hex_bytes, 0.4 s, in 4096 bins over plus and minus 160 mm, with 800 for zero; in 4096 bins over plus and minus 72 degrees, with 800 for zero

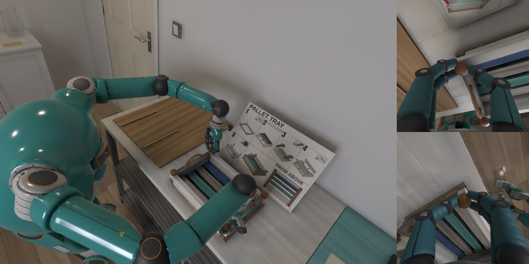R 184 779 401, 0 100 -1, -97 -1 -24, 17, tips 0 -17 145, 12 16 147, -12 19 147. L 141 779 779, -1 100 0, 32 1 -95, 17, tips 0 17 145, 12 -17 147, -12 -17 146. Base. Camera 1683, 7 66 75, 99 -10 0

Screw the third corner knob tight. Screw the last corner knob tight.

81F8088018007FFD48FAD8008267F38007E77F38007DB7F47F17FD801806804D31FA7800800800800800800800800800800800800
